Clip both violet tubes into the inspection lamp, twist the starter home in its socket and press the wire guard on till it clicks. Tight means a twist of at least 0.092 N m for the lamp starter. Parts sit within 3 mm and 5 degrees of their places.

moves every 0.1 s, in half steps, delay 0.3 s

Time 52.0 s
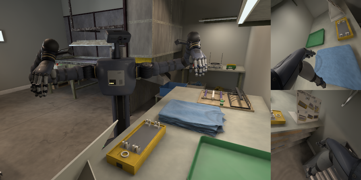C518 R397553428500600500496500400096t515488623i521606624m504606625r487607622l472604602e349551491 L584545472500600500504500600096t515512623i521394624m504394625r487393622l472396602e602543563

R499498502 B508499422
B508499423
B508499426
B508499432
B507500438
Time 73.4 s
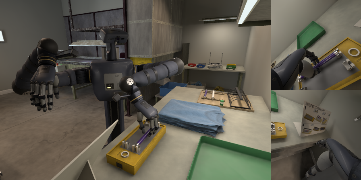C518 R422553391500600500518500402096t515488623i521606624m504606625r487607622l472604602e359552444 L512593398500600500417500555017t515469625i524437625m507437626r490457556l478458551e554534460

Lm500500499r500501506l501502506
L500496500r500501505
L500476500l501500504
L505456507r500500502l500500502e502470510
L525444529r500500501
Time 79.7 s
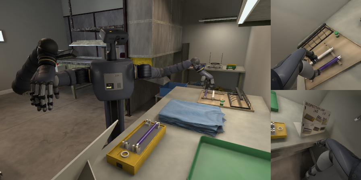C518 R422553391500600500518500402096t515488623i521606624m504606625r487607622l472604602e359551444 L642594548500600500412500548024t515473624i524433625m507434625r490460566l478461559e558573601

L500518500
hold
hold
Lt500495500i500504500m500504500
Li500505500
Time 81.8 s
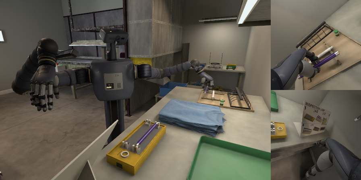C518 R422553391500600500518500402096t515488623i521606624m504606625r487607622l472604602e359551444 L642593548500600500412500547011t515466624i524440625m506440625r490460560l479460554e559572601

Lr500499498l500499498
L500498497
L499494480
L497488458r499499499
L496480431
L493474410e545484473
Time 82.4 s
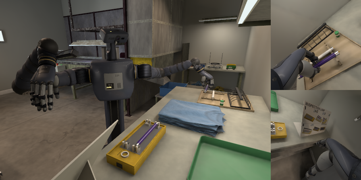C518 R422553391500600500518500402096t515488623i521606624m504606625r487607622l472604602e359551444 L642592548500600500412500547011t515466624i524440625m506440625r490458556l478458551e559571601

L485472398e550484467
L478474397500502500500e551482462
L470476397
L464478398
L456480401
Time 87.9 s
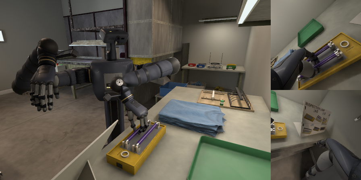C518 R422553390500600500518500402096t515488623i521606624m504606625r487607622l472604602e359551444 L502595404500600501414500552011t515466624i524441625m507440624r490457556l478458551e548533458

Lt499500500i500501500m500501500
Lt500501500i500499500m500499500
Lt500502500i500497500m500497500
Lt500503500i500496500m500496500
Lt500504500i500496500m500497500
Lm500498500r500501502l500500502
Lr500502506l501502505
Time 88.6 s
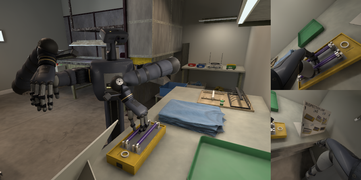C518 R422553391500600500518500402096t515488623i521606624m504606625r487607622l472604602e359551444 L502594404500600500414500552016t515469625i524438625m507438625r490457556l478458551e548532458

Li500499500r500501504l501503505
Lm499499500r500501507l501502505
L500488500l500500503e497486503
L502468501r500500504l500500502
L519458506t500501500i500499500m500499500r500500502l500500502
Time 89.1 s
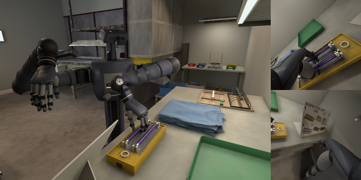C518 R422553391500600500518500402096t515488623i521606624m504606625r487607622l472604602e359551444 L502594404500600500414500552022t515472625i524435625m507435625r490459560l479460555e548532458

L553460512
L583468517t500502500i500498500m500498500
L599478520e577490551
L604484524t500502500i500498500m500498500e579494558
L604486526500498500500e575498563
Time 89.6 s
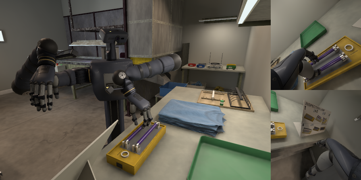C518 R422553390500600500518500402096t515488623i521606624m504606625r487607622l472604602e359551444 L507586406501600500414500552024t515473625i524434625m506434625r490460566l478461559e553528461

L604488529t500502500i500498500m500498500e573506566
L602490535e570508571
L598492542e565508577
L596494548m500499500
L593494554t501501500i500499500
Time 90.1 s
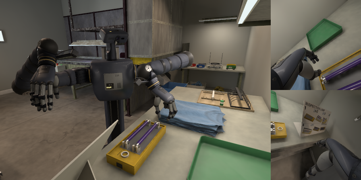C518 R422553390500600500518500402096t515488623i521606624m504606625r487607622l472604602e359551444 L538581413500600500414500551030t514475625i524431625m506431625r490460566l478461560e578528482

L592494556
L589496559
L588498563e537528595
L587496565500498500500
L584498565
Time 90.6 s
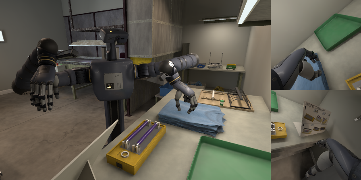C518 R422553390500600500518500402096t515488623i521606624m504606625r487607622l472604602e359551444 L561580425500600500414500551032t515476625i524430625m506430625r490460566l478461560e591532501

L583500569
L583498569
L582500571
L582502571
L582502571
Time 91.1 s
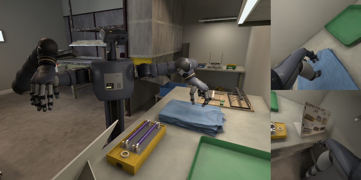C518 R422553390500600500518500402096t515488623i521606624m504606625r487607622l472604602e359551444 L588579445500600500414500550032t515477625i524429625m506430625r490460566l478461560e600547533

L580504572
L579508571501498498500e481552565
L579510571e479552555
L579512571e477546549
L580514572
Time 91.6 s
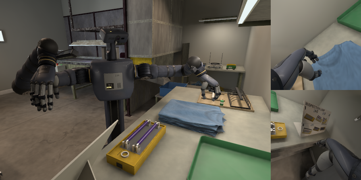C518 R422553391500600500518500402096t515488623i521606624m504606625r487607622l472604602e359551444 L608580462500600500414500550032t515477625i524429625m506430625r490460566l478461560e598558551

L579518571
L578522572500498500500
L573526571e477530533
L569530567e479530524
L558528555
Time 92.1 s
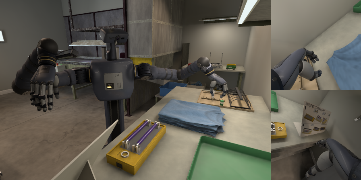C518 R422553391500600500518500402096t515488623i521606624m504606625r487607622l472604602e359551444 L630584482500600500413500550032t515477625i524429625m506430625r490460566l478461560e591570565

L541522541
L523514525
L509506511
hold
hold
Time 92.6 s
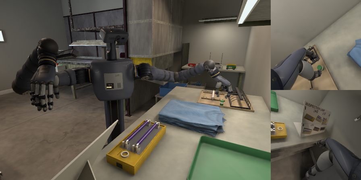C518 R422553391500600500518500402096t515488623i521606624m504606625r487607622l472604602e359551444 L647591498500600500413500549032t515477625i524429625m506430625r490460566l478461560e586576572

L500510497
L500524497
L501532498
L500532500
L500528500
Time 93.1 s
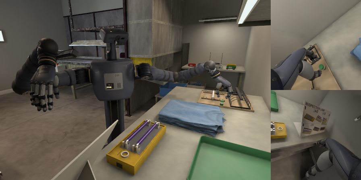C518 R422553391500600500518500402096t515488623i521606624m504606625r487607622l472604602e359551444 L648593499500600500413500549032t515477625i524429625m506430625r490460566l478461560e586576572

L500524500
L500514500e496510502
hold
hold
Lt500495500i500505500m500504500
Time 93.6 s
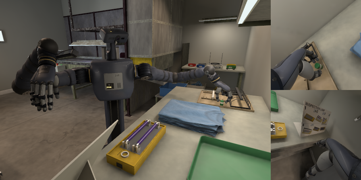C518 R422553391500600500518500402096t515488623i521606624m504606625r487607622l472604602e359551444 L649601499500600500413500549032t515477625i524429625m506430625r490460566l478461560e584577574

Lt500494500m500505500
Lt500494500i500505500
Lt500495500i500506500m500505500
Lt500495500i500505500m500505500
Lt500495500i500506500m500505500
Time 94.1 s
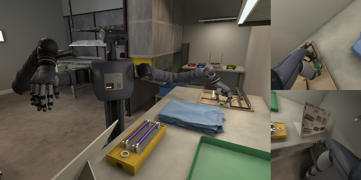C518 R422553391500600500518500402096t515488623i521606624m504606625r487607622l472604602e359551444 L648601499500600500413500549024t515472625i524434625m506434625r490460566l478461560e584578574

Lt499500500i500502500m500505500
Lt500495498i499503499m500502499
Lt501487496i499505498m500504498r500500498l501500498
Lt502480493i498507497m500506496r500500497
L500496500i498508497l501500497
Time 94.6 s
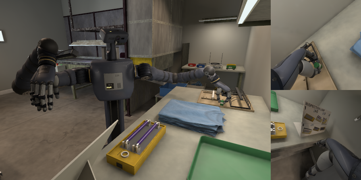C518 R422553391500600500518500402096t515488623i521606624m504606625r487607622l472604602e359551444 L649601499500600500413500549016t515470625i524439626m506439626r490460566l478461560e584578574

L500482500i498509497m500508496r500500497
L500466500t502484495r500500497l501500498
L499450502i499510497l500500498
L499440502r500500497l500500498
L498446499e513492482
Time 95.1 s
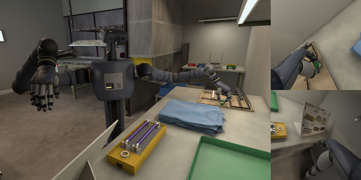C518 R422553391500600500518500402096t515488623i521606624m504606625r487607622l472604602e359551444 L649599499500600500413500549013t515466624i524439625m507438625r490460562l479461556e585577573

L500462500i498509497m499508497r500499497l500499498e510494485
L500480500
L500494500
Lr500499498l500499498
hold
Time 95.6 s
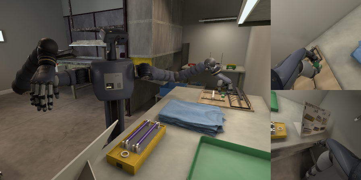C518 R422553390500600500518500402096t515488623i521606624m504606625r487607622l472604602e359551444 L648586499500600500413500549013t515467624i524439625m506439625r490460558l478460553e587574570

L497500497
L486494485r500498499
L472488471
L457484452
L441480436500502500500
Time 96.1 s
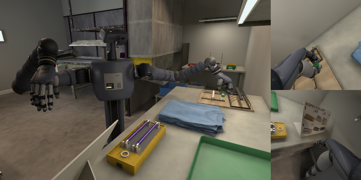C518 R422553391500600500518500402096t515488623i521606624m504606625r487607622l472604602e359551444 L648586499500600500413500549013t515467624i524439625m506439625r490458556l478459551e588574570

L432478428e519480472
L428480427e521480463
L425482427
L424484426500502500500
L422486428
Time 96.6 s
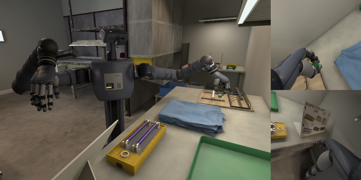C518 R422553391500600500518500402096t515488623i521606624m504606625r487607622l472604602e359551444 L633581483500600500413500550013t515467624i524439625m506439625r490457556l478459551e591570565

L421486429
L423490431499502502500
L423492431
L420492431502502501500
L418492432
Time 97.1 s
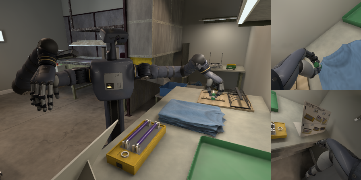C518 R422553391500600500518500402096t515488623i521606624m504606625r487607622l472604602e359551444 L612577463501600500414501550013t515467624i524439625m506439625r490457556l478459551e597559553

L418494432
L420494434499502502500e496450420
L420496434e488448416
L418496432e482448413
L417500434500502500500
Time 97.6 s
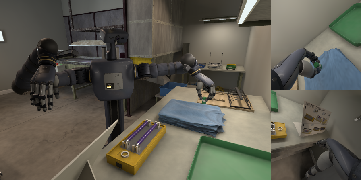C518 R422553390500600500518500402096t515488623i521606624m504606625r487607622l472604602e359551444 L588575443500600501414500552013t515467624i524439625m506439625r490457556l478459551e599543528

L416498435
L417500437
L417500437
L416502435e450472414
L416502435e443474416
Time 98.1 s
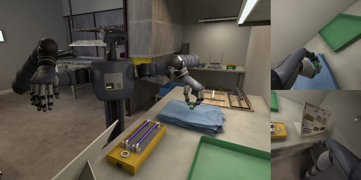C518 R422553390500600500518500402096t515488623i521606624m504606625r487607622l472604602e359551444 L567574426500600500415500553013t515467624i524439625m506439625r490457556l478459551e594533508

L415502437500502500500e440482419
L416504438e436490424
L416506438497502500500e431494427
L416508438e427498432
L415508440500502500500e421500435
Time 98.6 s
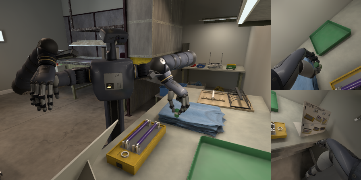C518 R422553390500600500518500402096t515488623i521606624m504606625r487607622l472604602e359551444 L544575409500600501415500553013t515467624i524439625m506439625r490457556l478459551e579526484

L413510441500502500500e418504439
L413510441e414508444
L413512441497502500500e411514450
L413514441e407520454
L414518444499502502500e402520460
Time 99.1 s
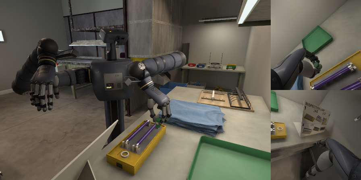C518 R422553390500600500518500402096t515488623i521606624m504606625r487607622l472604602e359551444 L518578391500600501416500554013t515467624i524439625m506439625r490457556l478459551e553527462

L415520448
L423520455498502499500
L441516465e425538483
L460512476e448536490
L482506487e474520496
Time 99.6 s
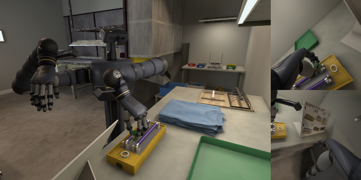C518 R422553390500600500518500402096t515488623i521606624m504606625r487607622l472604602e359551444 L494583376500600501417500556013t515467624i524439625m506439625r490457556l478459551e526533452

Le494504500
L502498501
hold
L500502500
L500516500499500502500e508518497
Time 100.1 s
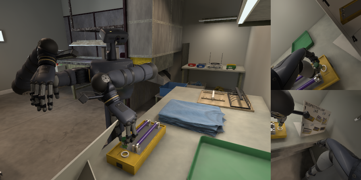C518 R422553390500600500518500402096t515488623i521606624m504606625r487607622l472604602e359551444 L489584373500600500417500556013t515467624i524439625m506439625r490457556l478459551e518538451

L499530502e508530494
L500534500e505526497
L500530500e503518497
L499522502e504516498
L499514502e501510498
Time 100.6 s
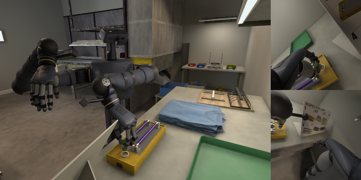C518 R422553390500600500518500402096t515488623i521606624m504606625r487607622l472604602e359552444 L489590373500600500417500556013t515467624i524439625m506439625r490457556l478459551e519542450

L500512500
L500510500
hold
hold
hold
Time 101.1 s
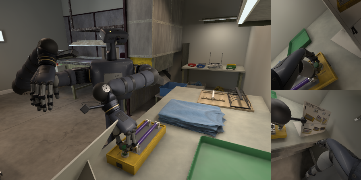C518 R422553390500600500518500402096t515488623i521606624m504606625r487607622l472604602e359551444 L489594373500600500417500556013t515467624i524439625m506439625r490457556l478459551e520545450

L499502502500514500500t504479493i498512496m500510496
L499502502500530500500t504478492
L500502500502544501500
L500502500502556501500i497513495
L499502502500566500500e570496513
L499502502500572500500
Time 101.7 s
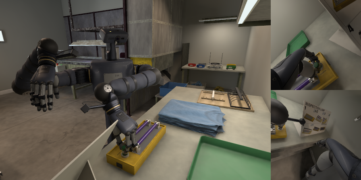C518 R422553391500600500518500402096t515488623i521606624m504606625r487607622l472604602e359551444 L489594373500600499423500564012t516466624i524439625m506439625r490457556l478459551e524545450

L499502502499574502500
L499502502499574502500
L499502502500574500500e548514515
L499500502502572501500
L499500502500570503500
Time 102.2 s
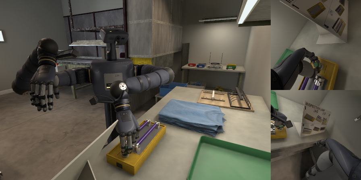C518 R422553391500600500518500402096t515488623i521606624m504606625r487607622l472604602e359551444 L489594373500600499481501598012t516466624i524440625m506439625r490457556l478459551e545546454

L500500503499566502500
L500500503500558500500
L499500502500552500500
L497500503500546500500e494514498
L497500503500540500500t499478492
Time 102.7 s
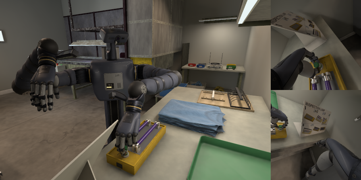C518 R422553390500600500518500402096t515488623i521606624m504606625r487607622l472604602e359551444 L489594373500600499540501592012t517466624i524439625m506439625r490457556l478459551e551551456

L497500503500536500500
L499500504500534500500
L499500504503530500500
L496500505503526500500
L496498505501518498500t496479492
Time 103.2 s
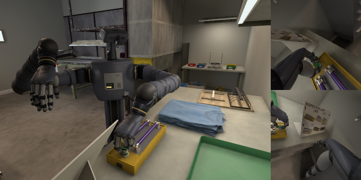C518 R422553390500600500518500402096t515488623i521606624m504606625r487607622l472604602e359551444 L490594373499600499576501566012t519467624i524439625m506440625r490457556l478459551e549555455

L498496506
hold
Lt494479492m500507496
hold
Lt493479492
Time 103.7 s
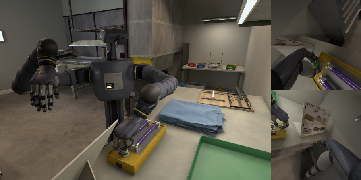C518 R422553390500600500518500402096t515488623i521606624m504606625r487607622l472604602e359551444 L490594373500600499585501553012t520466624i524438625m506441625r490457556l478459551e546556454

Lt496485495i499510497m500506498
Lt498495498i500504499m500502499
Lt500501500i500499500m500499500
Lt500502500i499498500m500498500
Lt500503500i499497500m500496500
Lt500504500i500496500m500496500
Lt498506500i500495500m501493500r500502504l500500503
Lt496505500l500501503
Lm501497500r500502507l501502506
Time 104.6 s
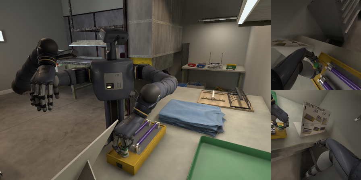C518 R422553391500600500518500402096t515488623i521606624m504606625r487607622l472604602e358551444 L489594373500600500585500553020t520470624i523435626m505436625r490457556l478459551e545556454

Lt497501500l500501503
L500496500l500500503
L500478500r500500502l500500502
L505460504500498500500i500501500r500500502
Re499500502 L531454522500490500500e545474518
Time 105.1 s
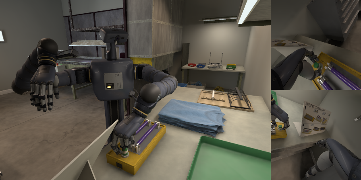C518 R422553391500600500518500402096t515488623i521606624m504606625r487607622l472604602e358551444 L489594373500600500585500553029t516475624i523431626m506431625r490459563l478460557e545556454

L560458541500480500500t500499500r500500502l501501502e582474537
L583468553500472500500m500501500l501500501
L589478559502470501500i500501500m500499500
L591480560502470501500m500501500
L590480562500470500500m500499500
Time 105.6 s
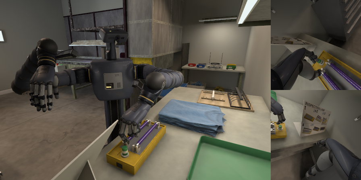C518 R422553390500600500518500402096t515488623i521606624m504606625r487607622l472604602e358551444 L498584379500600499579500561028t516474624i523432626m506431625r490460566l479461559e555551458

L590482562500472500500m500502500e573488574
L590486562503472500500e565488577
L590490561503474500500e558494579
L590492561503474500500t499499500i500501500m499500500e554500584
L591492563500474500500m500501500e547498586
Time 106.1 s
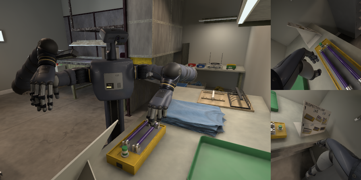C518 R422553391500600500518500402096t515488623i521606624m504606625r487607622l472604602e359551444 L523579395500600499559501581027t516474624i523433626m506432625r490460566l479461559e579549477

L590492564500476500500
L590494564503476500500
L590494562503476500500
L588496563501476498500
L588498563500476500500
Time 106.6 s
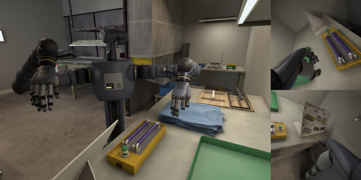C518 R422553391500600500518500402096t515488623i521606624m504606625r487607622l472604602e359552444 L548577413500600499537501593025t515473624i523434626m506434625r490460566l479461559e594548501

L590498564500476500500
L590498564501476498500
L588498563503478500500
L587498565502478501500
L587498565500476500500
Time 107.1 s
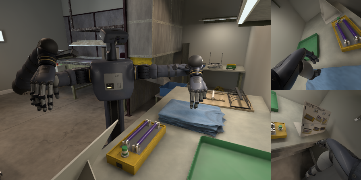C518 R422553391500600500518500402096t515488623i521606624m504606625r487607622l472604602e359551444 L575576432500600499512501599024t515473624i523434626m506434625r490460566l479461559e600551530

L590500564501478498500
L590500564501478498500
L588500563500476500500
L587500565500476500500
Re498500499 L588502566500476500500e486512544
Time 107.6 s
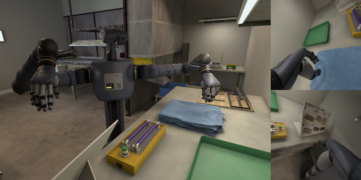C518 R422553391500600500518500402096t515488623i521606624m504606625r487607622l472604602e359551444 L600576450500600500491500600024t515473624i523434626m506434625r490460566l479461559e598553549

L590502564501476498500
L588502563501474498500
L587504565501474498500
L587504565500474500500
L588504566500472500500
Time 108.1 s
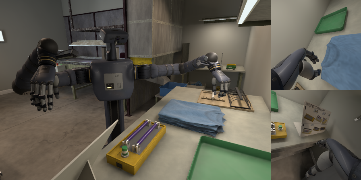C518 R422553391500600500518500402096t515488623i521606624m504606625r487607622l472604602e359551444 L624576467500600500467500595024t515473624i523434626m506434625r490460566l479461559e594555562

L588506566501472498500e492506512
L586508566501472498500
L586508566501470498500
L587510567501468498500
L587510565498468499500
